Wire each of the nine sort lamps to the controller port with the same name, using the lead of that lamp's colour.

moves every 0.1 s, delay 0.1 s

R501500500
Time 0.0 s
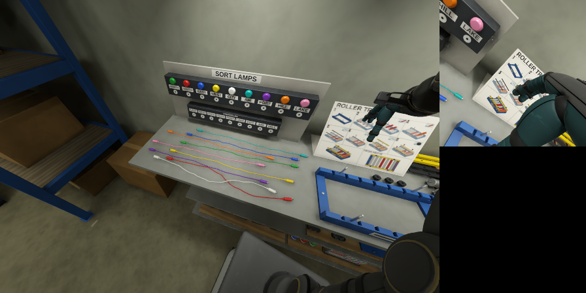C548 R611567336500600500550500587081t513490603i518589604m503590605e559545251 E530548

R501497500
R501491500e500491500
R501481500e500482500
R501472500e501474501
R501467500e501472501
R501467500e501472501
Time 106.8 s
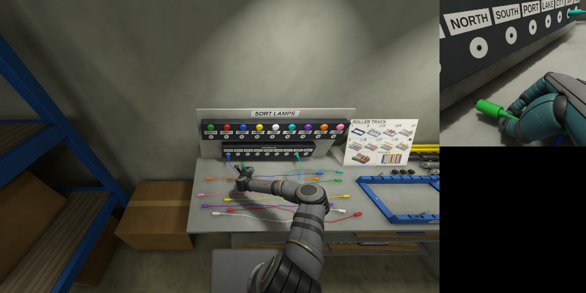C541 R542679407471559575593500536000t514535603i514543604m506537555e580612317 E500542

R500500500t499502500i500497499m500500506
Rt499497502i500503501m499500506
Rt499499501i500499500
Rt500503499i501496499m500500499
Rt499501499i500497499
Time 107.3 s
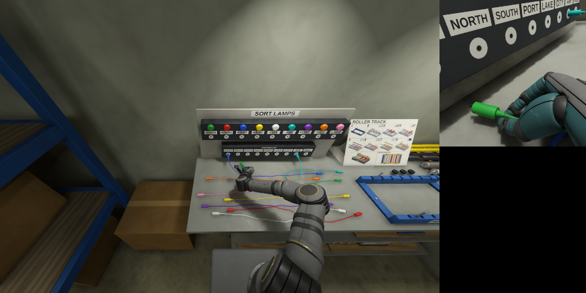C541 R542679407471559575593500536000t514534604i514545605m505536562e580612317 E500542

Rt499494500i499506500m500501500
Rt499487501i499514501m500500502
Rt499485501i499515501
Rt498486501i499514501
Rt498489500i499510500
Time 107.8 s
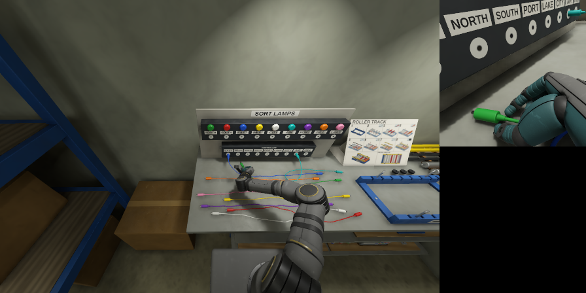C541 R541679407471559575593500536012t514522604i513557605m505536562e580612317 E500542

Rt498492500i499508500
hold
Rt499501500i500501500
Rt500511499i501491499m500500498
Rt500518497i501485497m500500497
Rt500518496i501484496
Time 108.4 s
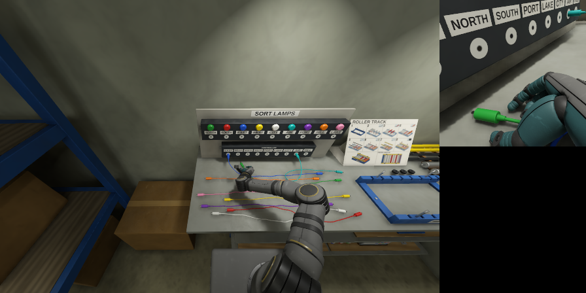C541 R541679407471559575593500536018t514518604i513561605m505536562e580612317 E500542

Rt500513497i501489497m500500497
Rt499488503i499510503m500500502
Rt499483504i499514504m500500502
Rt499482503i499513503m500500503
Rt498487501
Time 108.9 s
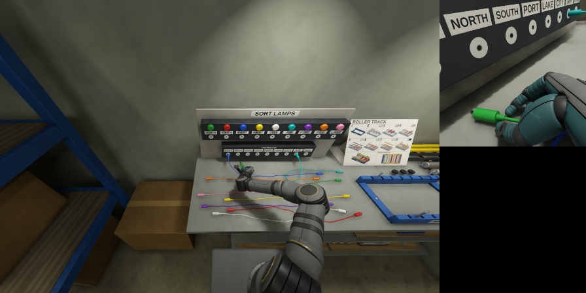C541 R541679407471559575593500536013t514522605i513558605m505536561e580612317 E500542

Ri499504500
hold
R500499500t498498500
R500497501
R499497505t497501500i499501500
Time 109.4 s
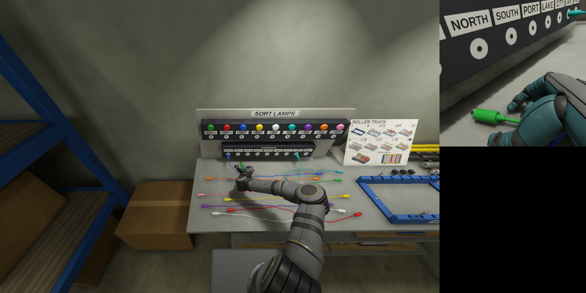C541 R541679407471559575593500536023t513513605i513562606m505536562e580612317 E500542

R498497509501499500500t498502500i500499500e498504501
R496498512t500505500i500497500
R496499514
R496499513t501504500
R497500511
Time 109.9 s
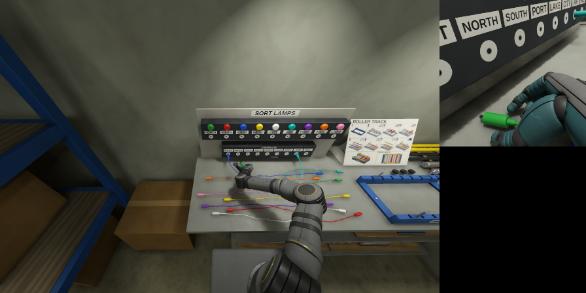C541 R540678412471559575593500536018t512518605i513560606m505536562e578612318 E500542

R498502506
R500504503
hold
hold
Rt499500499
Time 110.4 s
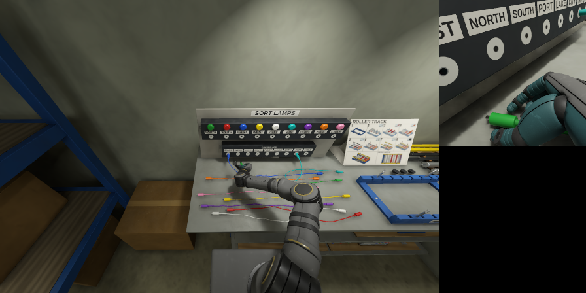C541 R540679413471559575593500537017t514519605i513560606m505536562e576613319 E500542

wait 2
Rt499501500i500498500
Rt499504500i500494500
hold
Rt499505500i500493500
Rt499504500i500493500
Rt499504500i500493500
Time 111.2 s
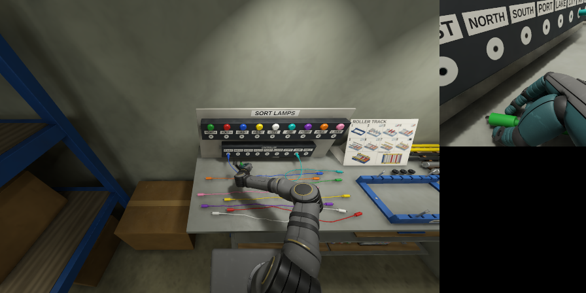C541 R540679413471559576593499536010t513523604i513554606m505536562e576613319 E500542

Rt499504500i500492499
Rt499505500i501492499
Rt500504499i501493498
Rt500511496i502488495m500500498
Rt501517494i504482492m500500497
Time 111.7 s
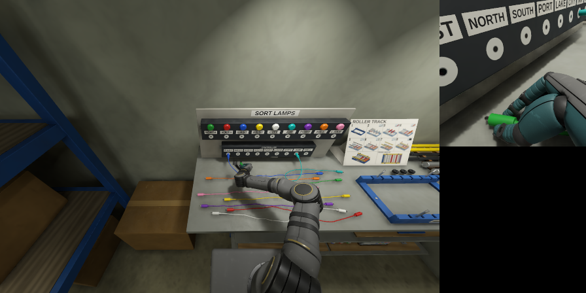C541 R540679413471559576593500536005t514525605i513548606m505536562e576613319 E500542

Rt501518493
Rt501519494i504482493m500500497
Rt500518494
Rm500500497
hold
hold
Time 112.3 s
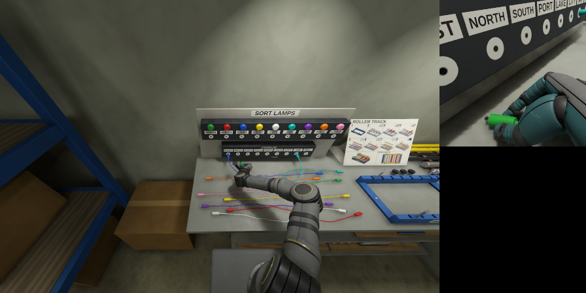C541 R540679413471559575593500537004t514525604i513547606m505537557e576613319 E500542

Rt501518494m500500498
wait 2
Rm500501498
R500494498
R500485494
R501474489500501500500i503483493
R503467484500503501500t500513496i502488495m500500499
R505464481500507501500t500509498i501492497e510478492
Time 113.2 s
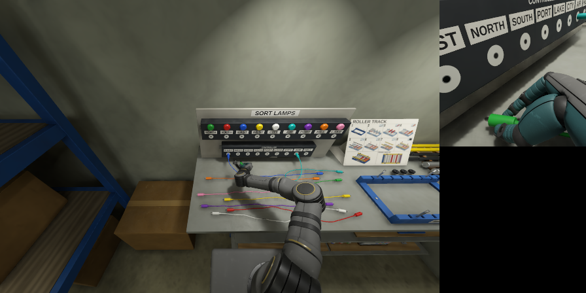C541 R540675412471559575593500536004t513525604i514547606m506538553e578611318 E500542

R507465480500512500500t502509498i499491497e508482493
R510469480500516500500t503511497i501489496
R512473481500520500500t503513496i502487495
R512478486500520500500t502515495i502485494
R510483493500518500500t502517494i503484493
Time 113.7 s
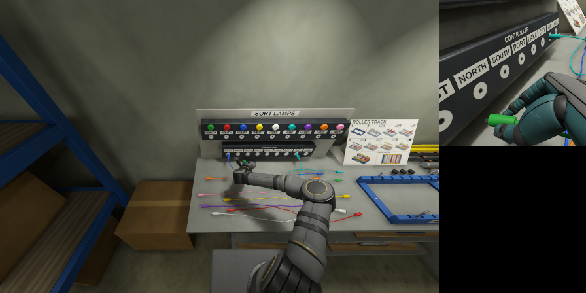C541 R543663404483558579598500521005t513525605i514548606m506538552e581604315 E500542

R508491504499514500500
R506497515500510500500t502511497i501489496
R503502521500506500500t502508498i496491497
R502505522t504508498
R501504517
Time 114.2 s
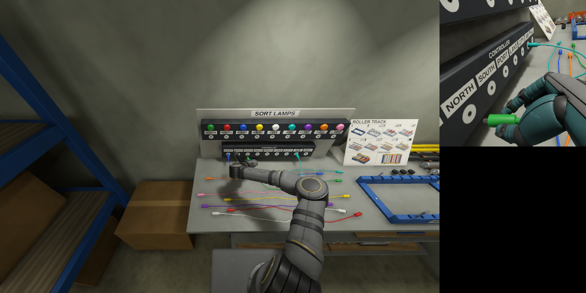C541 R547659406498559581600500502004t512526604i515548606m506538552e576604318 E500542

hold
hold
hold
hold
R501499502498501500500t500510497i502489496m500500501
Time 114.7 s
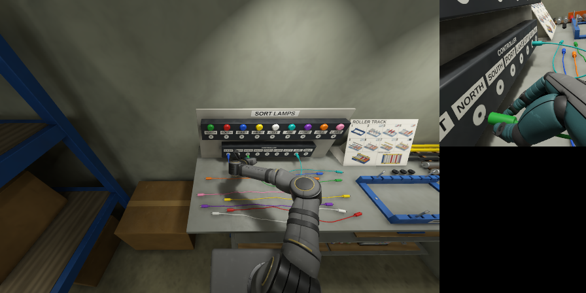C541 R547660410499559581600500501005t515526604i513548606m506538552e574606320 E500542

R501499504497501500500t500515495i503484493
R501499506497501500500t500516494i503482492
R501499506498501500500t501518494i503482493
R500499506
R500499507500502500500t504517494i497481492
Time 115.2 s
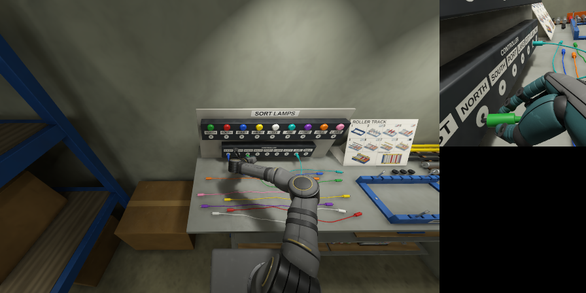C541 R547660412500561579600500500003t512527604i521547606m506538553e572606321 E500542

R499499507500504500500
R498499508500506500500t507517494i498481491m500500499
R497499509500507500500t509519493
R497500510500507500500t509523491i504477489
R498501510500506500500t510525489i505474486
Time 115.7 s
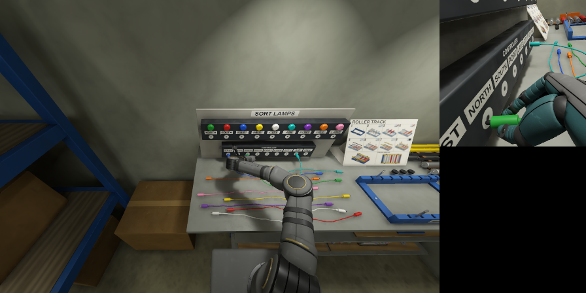C541 R547659415505561579600500494003t511527604i514548606m506538552e569607323 E500542

Rt508528487i505470483
Rt509531485i507468481
Rt509534482i508466478
hold
Ri508466479
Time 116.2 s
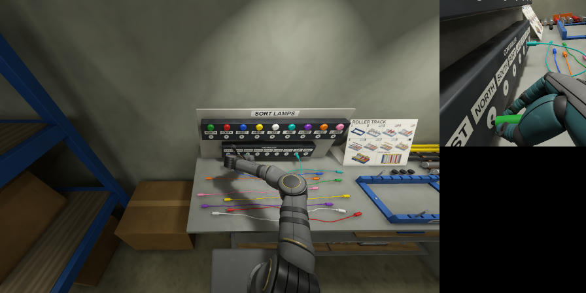C541 R546660415508562578599500489003t512527604i513548606m506538552e565608325 E500542

hold
hold
hold
hold
hold
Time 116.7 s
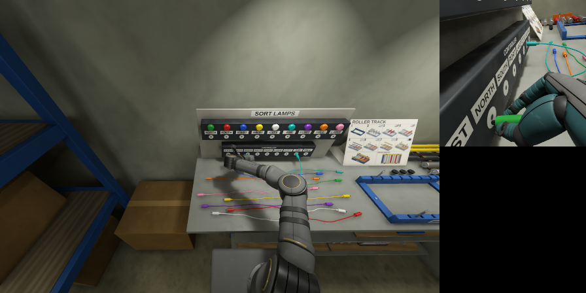C541 R546660415508562578599500489003t513527604i513548606m506538552e565608325 E500542

R501499501
R501499498t508529486i507470483
R501499496t508526489i506473486e506503498
R501499494500500500500t505524490i505475488e506502498
R502499493t498523491i505474488
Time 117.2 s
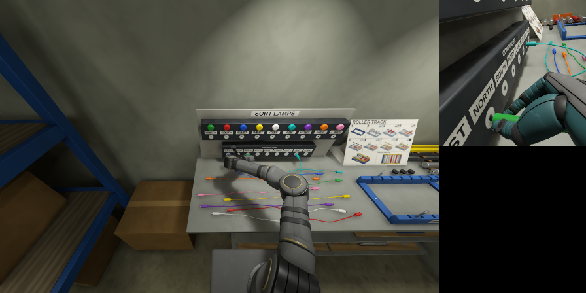C541 R546660414508561578599500489002t521528604i513547606m506538552e567609324 E500542

R502499492t494515495i503481492
R501499494t493509498i502487496
hold
Rt498510497i500487496
Rt502511497i502488496
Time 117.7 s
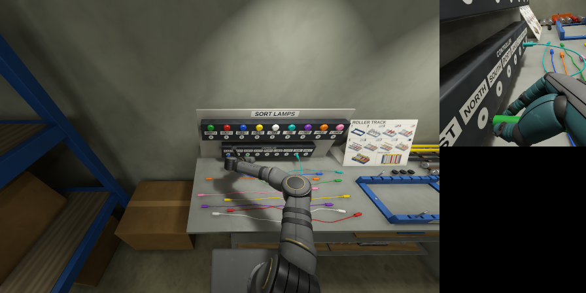C541 R547660412508562578599500489005t514525605i513548607m506538552e568608323 E500542

hold
Ri502489496
hold
R502500500504499500500
R504502501511496500500t501512497
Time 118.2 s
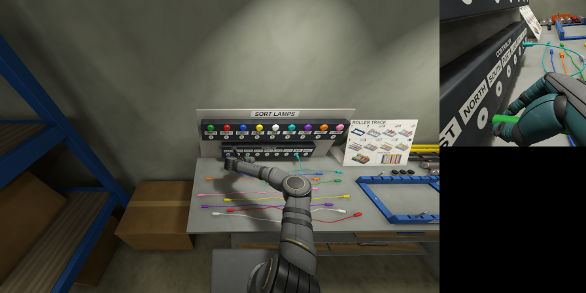C541 R547660412508561578599500489005t516525605i514548606m506538552e568608323 E500542

R504502503514494500500
R503502505
R502501506
R500500506
R500500505501501500500
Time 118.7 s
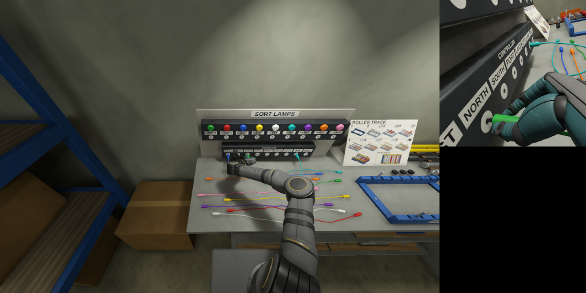C541 R548660414504551586600501495005t516526605i514548606m506538552e570609322 E500542

R499500504500502500500
R499500503500503500500
R500499503t503513496i502488496
Rt503515495i502486495
Rt504517494i502484494
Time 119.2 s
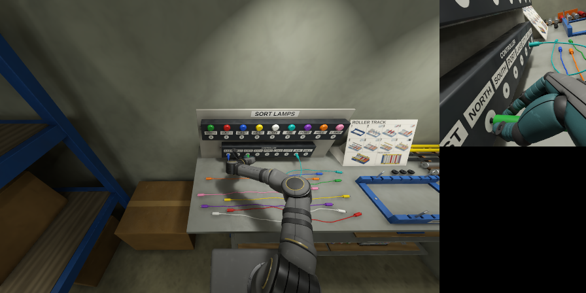C541 R547660415506551586600501492004t516526605i513548606m506538552e568610323 E500542

Rt504518493i503483493
Rt498518493i504479491
Rt497519493i504478491
R501500502501500500500t498522491i505475488m500500501
R502501502505497500500t502533484i508465479
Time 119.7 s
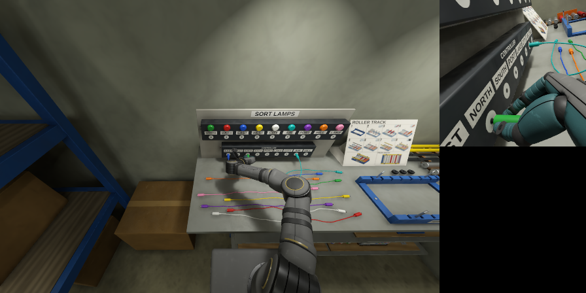C541 R547660415506551586600501492004t515527604i513548606m506538552e568610323 E500542

R502503502508496500500t503536480i508462474
R501502504508498500500t504537480i509462474
R499502507505503500500
R497500509502506500500
R497500510501508500500
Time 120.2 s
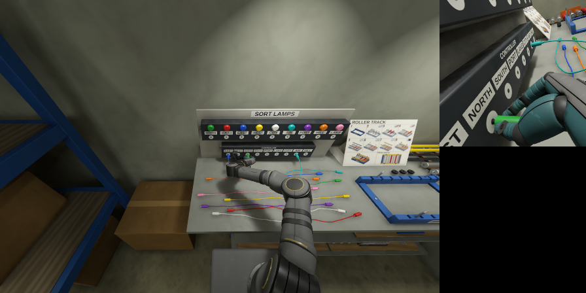C541 R547661416505544590600502493003t514527604i513547606m506538553e569611323 E500542

R498500509
hold
hold
hold
hold
Rt503520493i504478491
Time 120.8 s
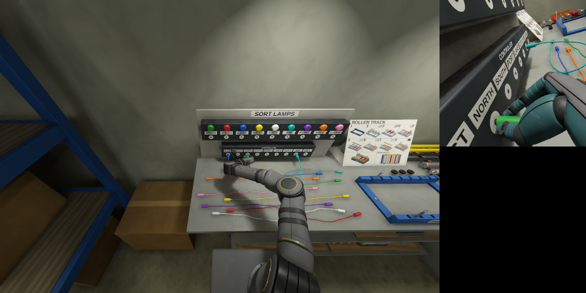C541 R547660417511543589599501487002t512528604i513548606m506538553e565612325 E500542

R500501506t501500500i500499500
R500501505t500499500i500501500
Rt500498500i500500499
R501501501t500498500i500500499
R501501499499500500500t501497500i500501499
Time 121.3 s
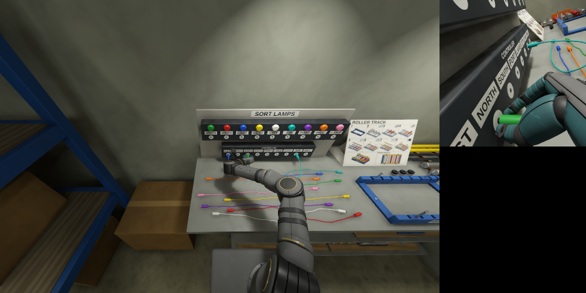C541 R547660417511543590599502487006t512526604i513551607m506538553e564612325 E500542

R502501494497498500500t501492500i500507499m500500502
R501500489493496500500t501492500i500507498m500498504
R501499484491493500500t500496500i499504499m500499506
R502499481489492500500t500502500m500500503
R502499481489491500500i500499501m500500505e522488489
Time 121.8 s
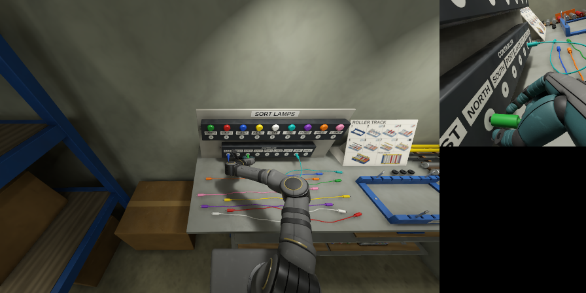C541 R547661414507549587600501492015t513519604i512557605m506536558e568610323 E500542

R501499482489492500500e520490489
R501499487
R500499493496497500500
hold
hold
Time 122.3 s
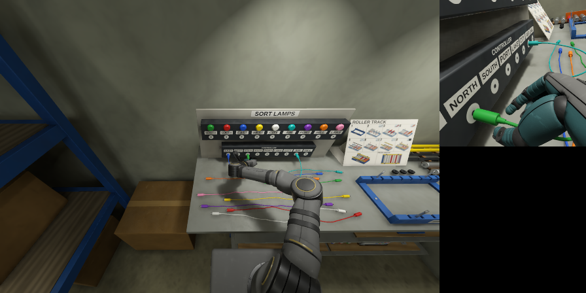C541 R547661408499559581600500501011t513522604i513556606m506536562e575606320 E500542

R501500500
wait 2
R500501501t500501501i500496500
Rt500503501i500493500
R500501501499500499500t500504500
R500500501t500506500i501494500
R500499503t500506500
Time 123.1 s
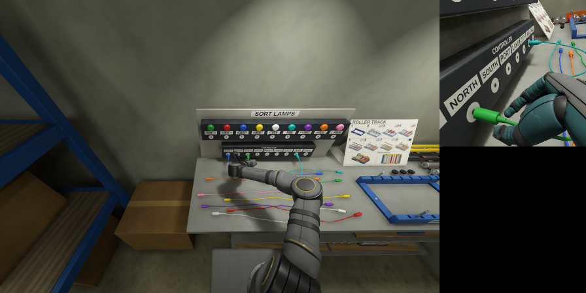C541 R547661408500559581600500501007t513525605i513551606m506536562e574606320 E500542

R500497505500500500500t500505500
R499497508t500502499i500496499
R499498510t500503500i500499500
R499498511i500499499
R498499513t501503500
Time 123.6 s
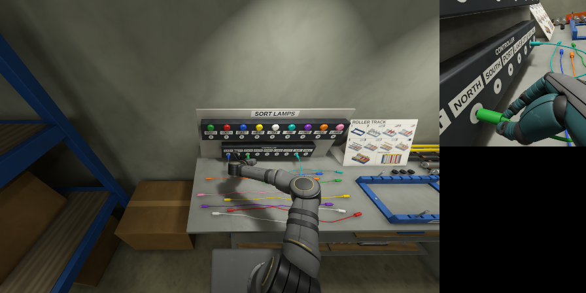C541 R547661410500560580600500500000t512530604i513548606m506536562e573606321 E500542

R499500513
Rt507505500i501496499
R501501509t510505500i501495499
R501501506t511507499i501494498
R501501498t507508498i501492498
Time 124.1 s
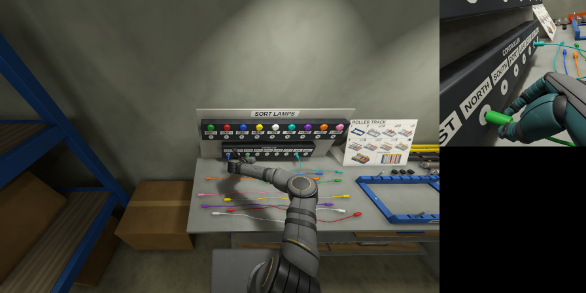C541 R546660413500559580600500501004t511528606i513551606m506536562e571607322 E500542

R502500492t504509497
R503500491i501491498
R503500491t501510497i501490497
Rt500510497i502489497
Rt499510497
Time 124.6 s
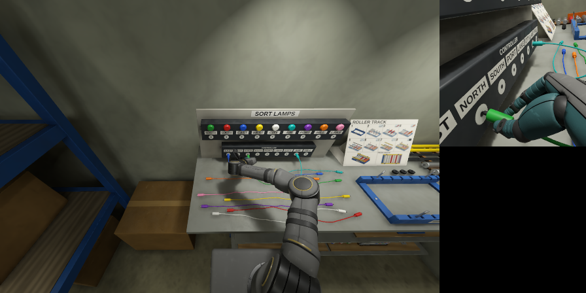C541 R547660411500559581600500501002t516529605i513551606m506536562e573606321 E500542

Rt499511496i502488496
Rt498512496i502487496
Rt498512496
Rt498513496i502486495
hold
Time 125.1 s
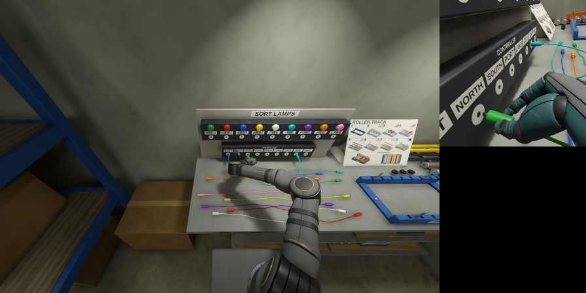C541 R547661410500559581600500501002t514529605i513551606m506536562e573606320 E500542

Rt499514495i503485494
Ri503484494
Rt500516495
Ri502484494
Rt502517495i502483494
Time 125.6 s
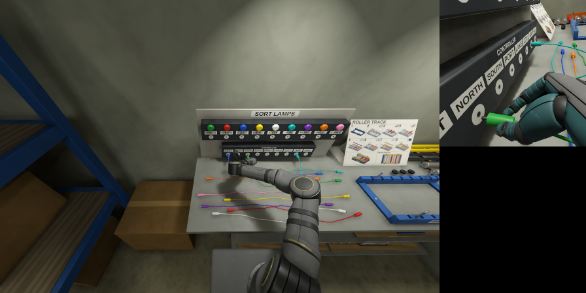C541 R547661410500559581600500501002t511528605i514550606m506536562e573606320 E500542

Rt503518494
hold
R500499500499501500500t503514496i502487496
R500498501497505500500t504516495i503485495m500500498
R499497502494508500500t504521492i504480491m500500497
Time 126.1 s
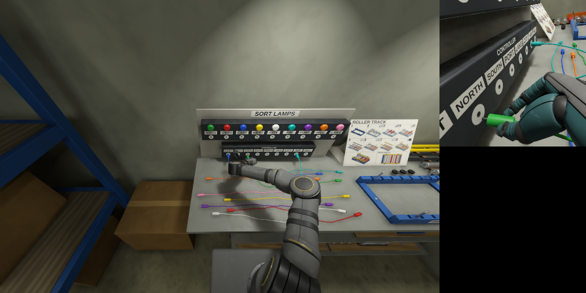C541 R547661410500559580600500500002t510528605i513550606m506536562e573606320 E500542

R499496502492511500500t504522492i504479491
R499496503491511500500t503522492m500500497
R499497504
R499499505496505500500m500500497
R500500505
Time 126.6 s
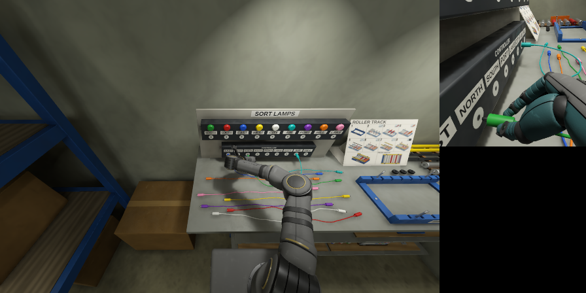C541 R547659411509567574599499488002t511528605i513549606m506536558e567606323 E500542

R500500505
R500499505500502500500m500500497
R499499504
R499500503501502500500
hold
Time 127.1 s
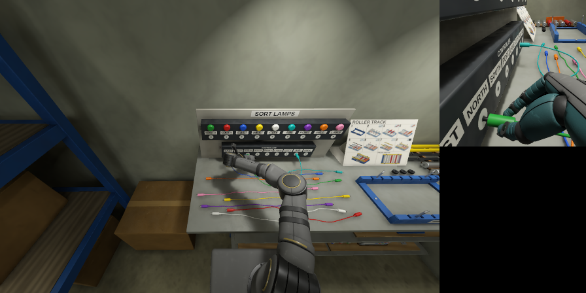C541 R547659413512568573599499485002t509529605i513549606m506537554e564607325 E500542

Rm500501499
R500500502
hold
Rt506522492i504479491
R501499502499499500500t507531485i506470484
R501499503498497500500t508534482i507468481
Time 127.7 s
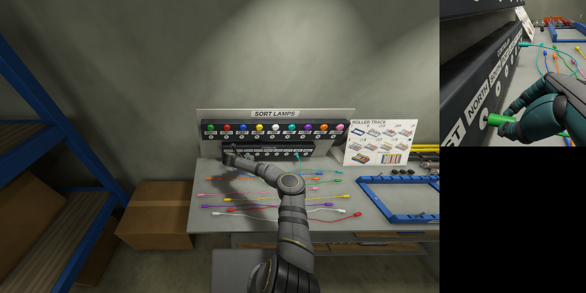C541 R547659413513567573599499484002t510529605i513550606m506538553e564608325 E500542

R501499505498498500500i507467481
R499500506499501501500t508533483
R498500507500504501500
R497501508500506500500
R497501508
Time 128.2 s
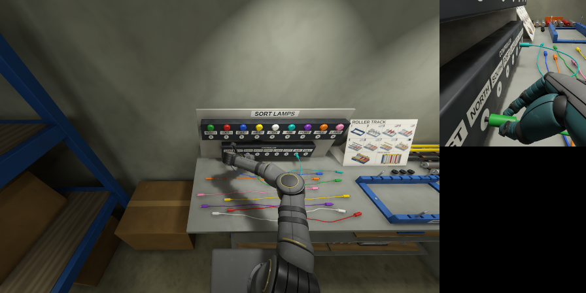C541 R547659414513569572599499483001t508530604i513550606m506538553e563608326 E500542

R497501507500503500500
hold
hold
hold
R499501504t511529486i506470484
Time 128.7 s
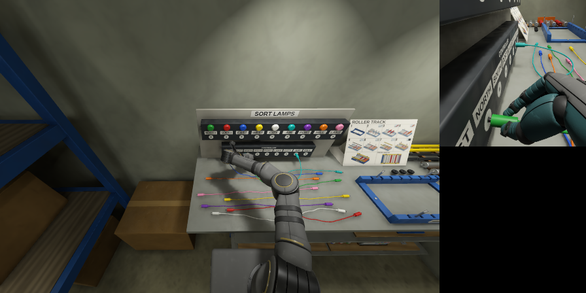C541 R546659415517569571598499478000t507531604i513550606m506538553e559609327 E500542

Rt505514496i502485495
R500501503t500499500i500501500
hold
R501501501t501498500i500501500
R501501499500499500500t501498500i500501499
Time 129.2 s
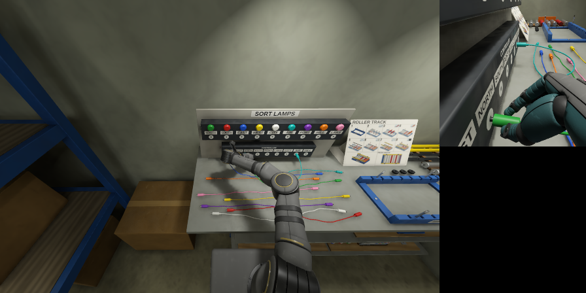C541 R546659415516569571598499479003t506529604i513553607m506538553e559609326 E500542

R502501495502496500500t501496500i500502499e513500496
R502502491505492500500t504492500i500505499m500501503e523498492
R503502487507489500500t505495500i500504499m500499504e531495488
R503503484508487500500i500501499m499499507e533493486
R503503484508486500500i500499500m499499506e532493485
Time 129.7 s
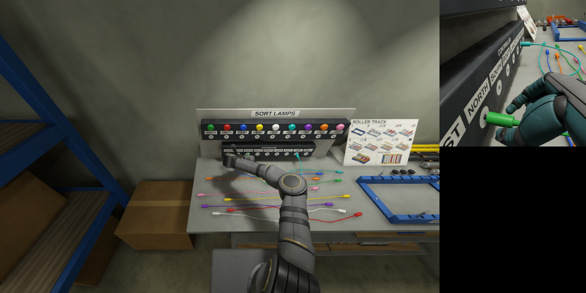C541 R546660412510565575599499487012t510523604i513557605m506537556e565608324 E500542

R503503486507487501500t502500500m500500502
R502503490505491501500m500500502
Rm500500502
hold
hold
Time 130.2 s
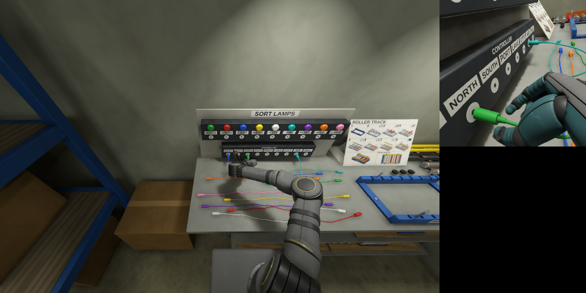C541 R547661408499559581600500501011t513523604i513556605m505536562e575606320 E500542

hold
Rt500502500i500497500
R501500501500500499500t500504500i500495500
Ri500495500
Rt500504500i500494500
Rt500503500i501494500
Rt500503500i501494500
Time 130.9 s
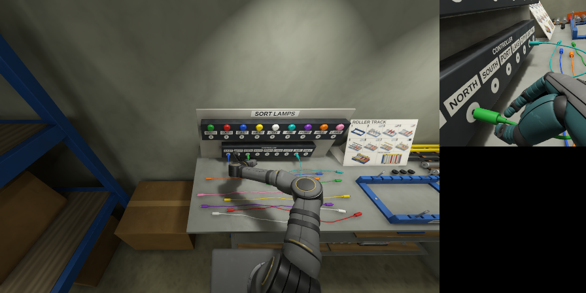C541 R547661408499559581600500501004t513527604i513550606m505536562e575606320 E500542

Rt500504500i501494499
Ri501495499
Rt500499500i500498500
Rt500507498i501491497m500500499
Rt501515495i502484493m500500497
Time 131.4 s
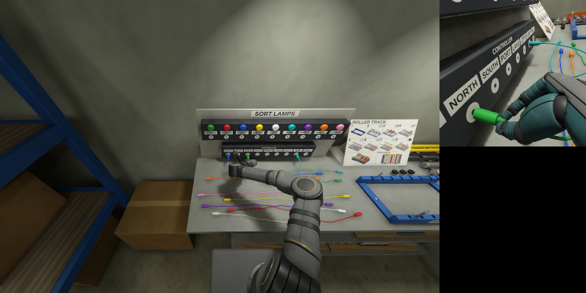C541 R547661408499559581600500501000t513529605i514545606m505536562e575606320 E500542

Rt502520492i504480490
Rm500500497
R500499503t502523490i500478488m500500497
R500498504i503477488
R500497506t503516494i503484493m500500497
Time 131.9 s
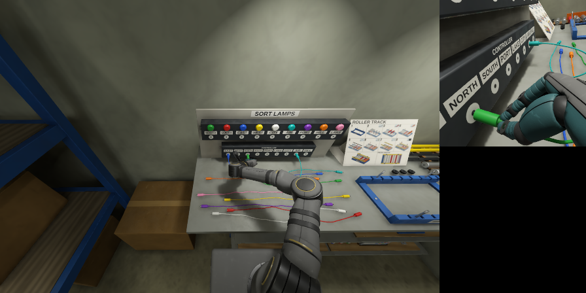C541 R547661408500559581600500501000t511530604i515542605m505537558e574606320 E500542

R500497509t503512496i502489496
R499498511t503507498i501494498m500501499
R499499512t503507498m500500501
R499500511i500494498m500500502
Rm500500502
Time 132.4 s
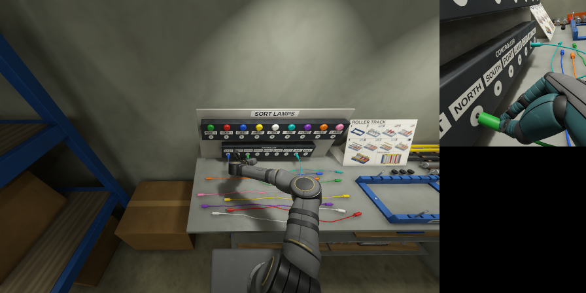C541 R547660411499559581600500501000t511533603i515540605m505537556e573606321 E500542

Ri501494498m500500502
Rt502507498i501493497
Rt502509498i501492497
Rt503510497i502491496m500500499
Rt503511497i502490496
